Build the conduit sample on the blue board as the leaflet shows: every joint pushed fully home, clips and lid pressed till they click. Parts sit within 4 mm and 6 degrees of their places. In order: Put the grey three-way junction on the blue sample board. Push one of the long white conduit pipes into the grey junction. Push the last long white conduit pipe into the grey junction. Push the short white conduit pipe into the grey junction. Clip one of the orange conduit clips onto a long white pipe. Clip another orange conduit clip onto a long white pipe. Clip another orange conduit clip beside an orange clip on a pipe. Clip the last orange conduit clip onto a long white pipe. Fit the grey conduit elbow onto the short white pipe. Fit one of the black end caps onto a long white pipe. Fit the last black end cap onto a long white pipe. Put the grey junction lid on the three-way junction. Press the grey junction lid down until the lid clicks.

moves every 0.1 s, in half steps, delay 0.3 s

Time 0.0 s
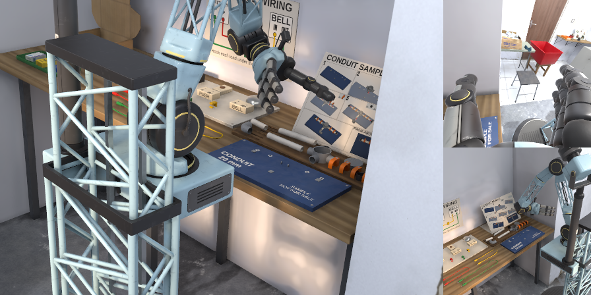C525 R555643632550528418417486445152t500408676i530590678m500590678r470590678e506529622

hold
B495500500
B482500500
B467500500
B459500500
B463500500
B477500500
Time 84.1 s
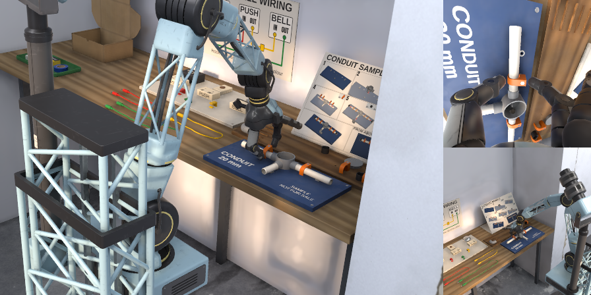C525 R543712701521595524563469571045t500465676i530625657m500533678r470624657e485581599

Rt500502499i500498502m500493498r500498501
Rt500506498i500494505m500487496r500495505
Rt500510497i500493506m500485495r500493506
R502498500496500504500i500492506r500492506
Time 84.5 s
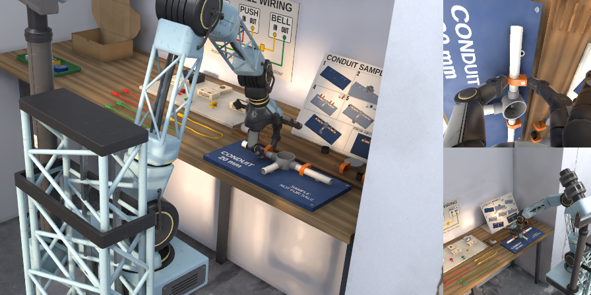C525 R543713701521595524563468571035t500470676i530625657m500528679r470624657e485581599

R504494500488502512500t500510497i500492506r500492506
R506490504480502520500i500492506m500486496r500492506
R506488504478502522500i500492505r500492505
R506488506478500522500i500492505r500492505
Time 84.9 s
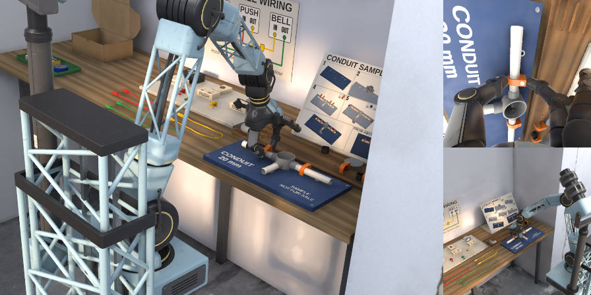C525 R543712701519596522564471571032t500471675i530616664m500525678r470616664e486581599

R506490506478500520500i500492505r500492505
R506492506482500516500i500492505r500492505
Ri500493504r500493504
hold
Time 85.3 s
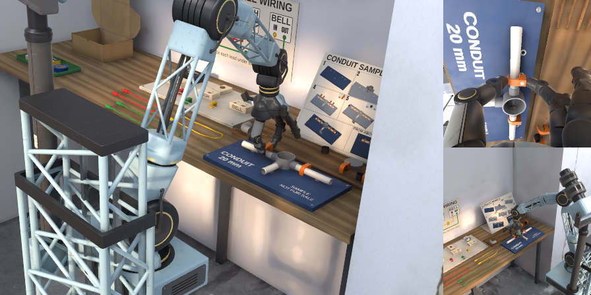C525 R544710702506599508567490573031t500471675i530608670m500525678r470607670e494584605

hold
hold
R502504500498500502500i500498501r500499500
R504506502498500504500
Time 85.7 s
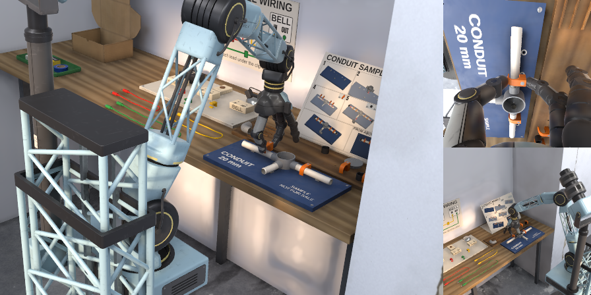C525 R544709702500600500568500574031t500471675i530599675m500525678r470599675e499587609

R504510502r500498500
R500508500r500497501
R498508500
R500508500
hold
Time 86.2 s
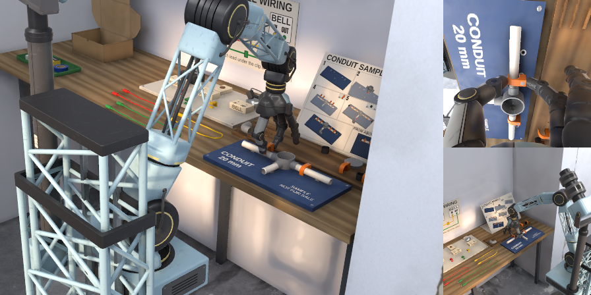C525 R545710703498600499568502574031t500471675i530598676m500525678r470597675e500588610

hold
hold
R500498500
R500496500498500500500
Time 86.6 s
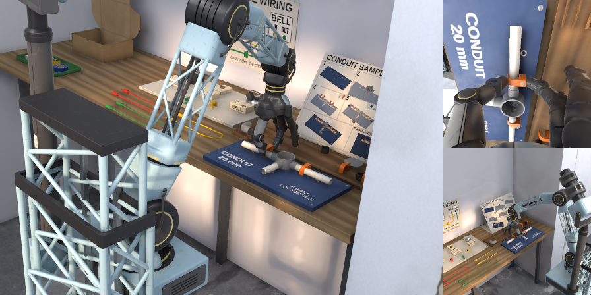C525 R545712702498600499568502574031t500471675i530597676m500525678r470595676e501588611

R502496498496500498500
R502500498496498498500
R502504498
R500508500
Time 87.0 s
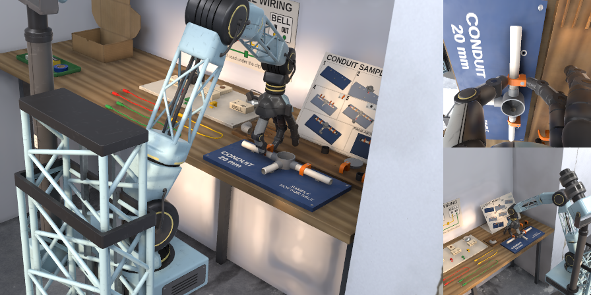C525 R545711702498600498568502574031t500471675i530597676m500525678r470595676e501588611

R500508500
R500508500
hold
hold
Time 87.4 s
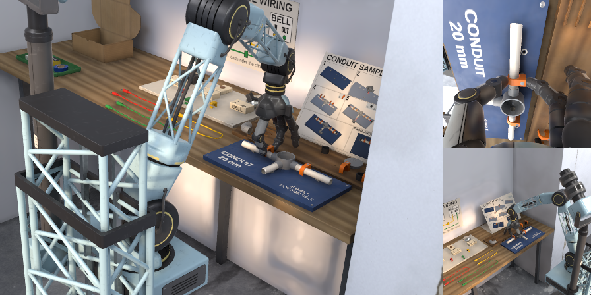C525 R545712702499600497567503574031t500471675i530597676m500525678r470595676e501588611

hold
R500502500t500516495i500500499m500478492r500502499
R500506500498500500500t500521493m500470488
R500510500i500499500r500501500
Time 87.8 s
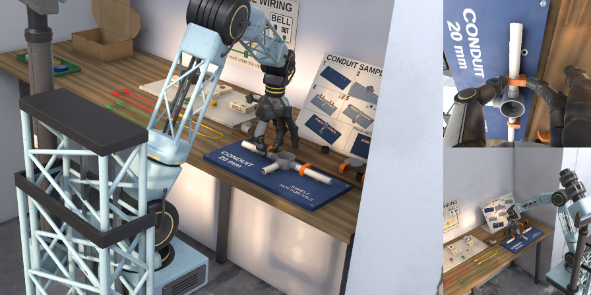C525 R545713702499600497567503574031t500471675i530597676m500525678r470595676e501589612

R500510500498500502500t500521492i500498501m500469487
R500512500r500499501
R500516500498500502500m500470488
R500518500498500502500
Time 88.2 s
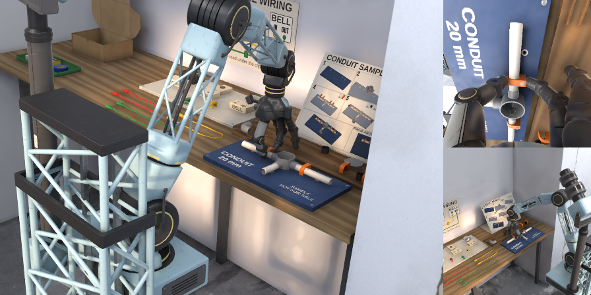C525 R545714702499600496567504574030t500472675i530597675m500525677r470596676e502589613

R500522500
R500500500
hold
hold
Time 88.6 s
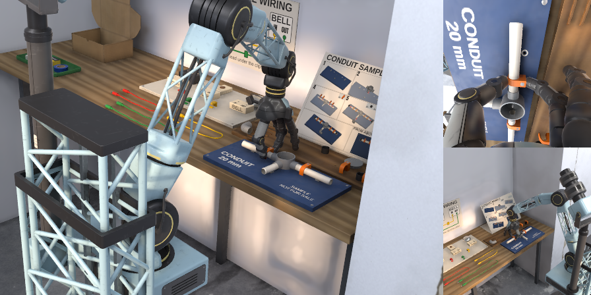C525 R545715702498600495567505574030t500471675i530595676m500524677r470595676e503589613

Rt500521493m500469487
hold
hold
R500500500498500500500t500514496m500479493
R500498500t500503499m500495499
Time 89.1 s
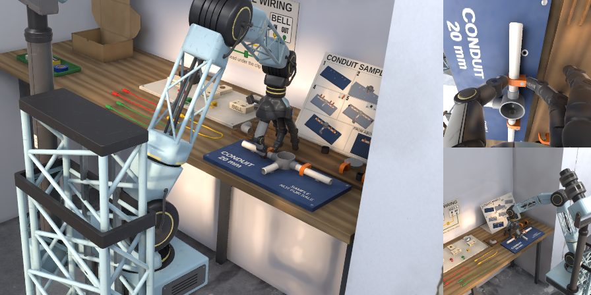C525 R545714702497600495567506574030t500472675i530595676m500525677r470595676e503590613

R500498500t500499500m500500501
Rm500501500
Rt500499500
R500498500m500500499
R500488500t500496500m500503500
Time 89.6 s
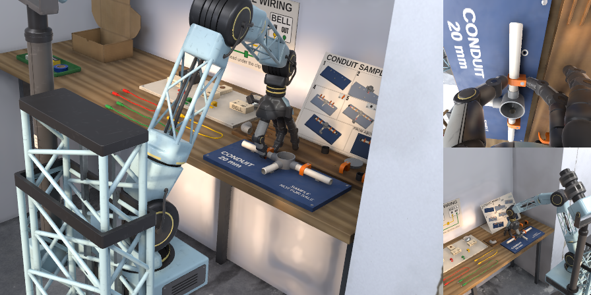C525 R545714702497600494567506574033t500470675i530595676m500526678r470595676e503590614

R500476500t500492500i500512494m500508500r500512493
R500462498t500494500i500517491m500508500r500517490
R500458498i500517490m500505500r500519489
R500472500i500516489r500517488
Ri500513490r500512491
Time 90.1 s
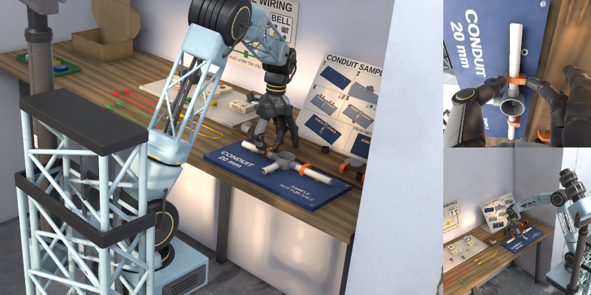C525 R545711702497600494567506574041t500466675i530598675m500530678r470598675e502589613

R500500500i500509492r500505496
Ri500505495r500505496
R504498498502500500500r500504496
R530492489512500492500i500502499
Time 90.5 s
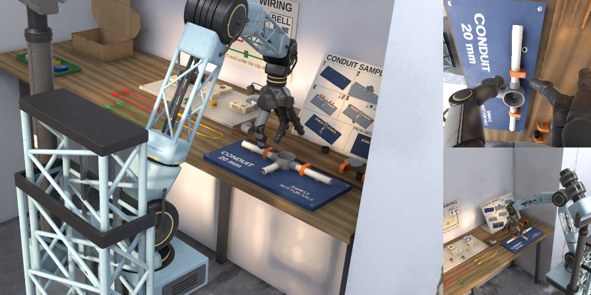C525 R545706702497600494567506574049t500463675i530619662m500535678r470618662e500588611

R560486475520500482500r500503497
R575482465526502477500r500505496
R577486467529500475500
R577486467529500475500r500503497
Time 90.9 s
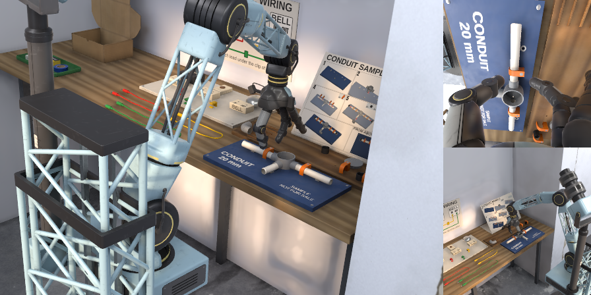C525 R548705702499600497567503574049t500463675i530625657m500535678r470621660e499587609

R577484467526502477500
R583488468520502482500
R591492466510500490500
R599502466496500504500
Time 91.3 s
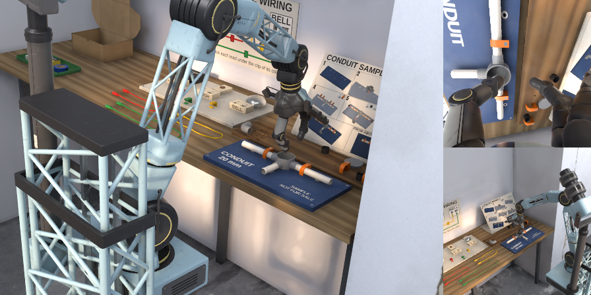C525 R564702695516597517566477572049t500463675i530625657m500535678r470625657e492583599

R601506466484500516500
R601508470478500524500
R597510472476500524500
R585516474478502522500e601554532
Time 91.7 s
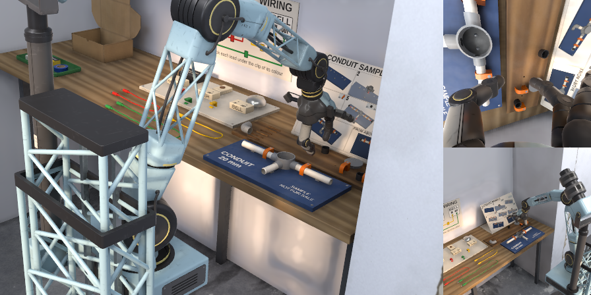C525 R583700689522595524564468570049t500463675i530625657m500535678r470625657e496583596

R566522479482502516500
R538516487490500508500
R512506496496500502500
hold
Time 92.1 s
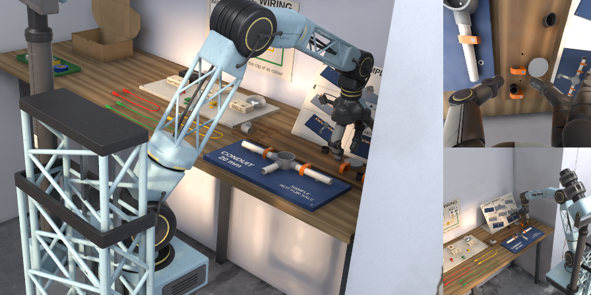C525 R602703682505600508568491573049t500463675i530625657m500535678r470625657e518593604

hold
R502520498
R504536496500500498500
R502544496
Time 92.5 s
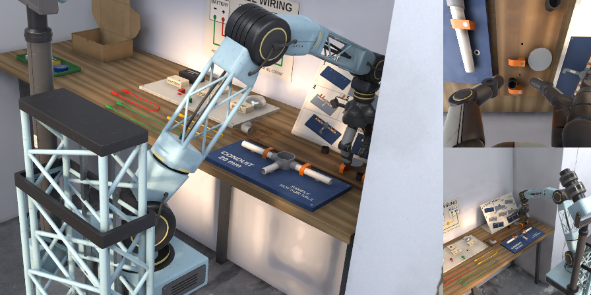C525 R607705681501600503568497573049t500463675i530625657m500535678r470625657e524597606

R498536500
R494526506
R490516510
R486506512
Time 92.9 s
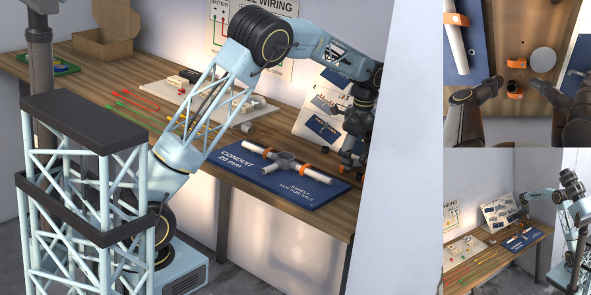C525 R608711680502600503568496573049t500463675i530625657m500535678r470625657e525598606

R484500514
R486500514
R486500514
R486498512
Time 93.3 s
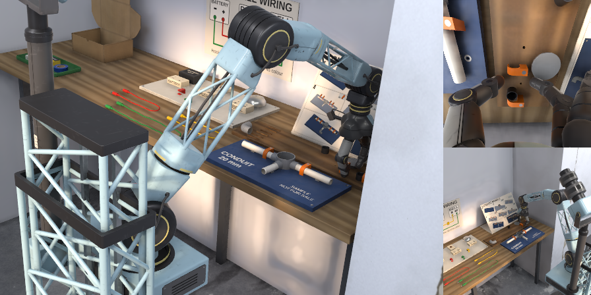C525 R606715682502600503568496573049t500463675i530625657m500535678r470625657e526599608

R486498512
R492498508
hold
hold
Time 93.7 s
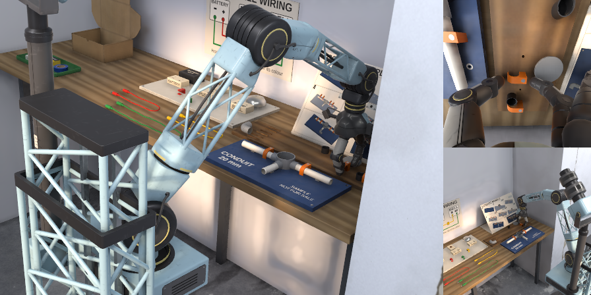C525 R603715684502600503568496573049t500463675i530625657m500535678r470625657e524598609

hold
Rt500501500m500499500
Rt500504500m500495500
Rt500508500m500492500
Rt500510500m500489500
Rt500501500m500499500
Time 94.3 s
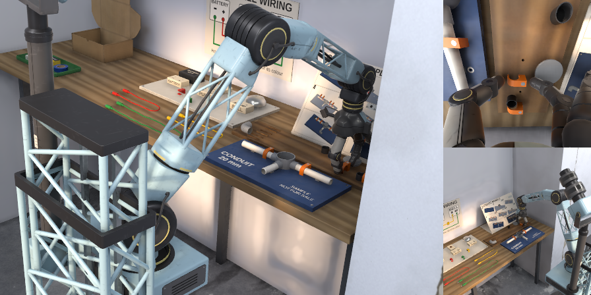C525 R602715685502600503568496573049t500463675i530625657m500535678r470625657e524598609

Rt500503499i500498501m500494498r500497503
Rt500506498i500495505m500489496r500493506
Rt500509498i500493506m500486496r500493506
Ri500492506r500492506
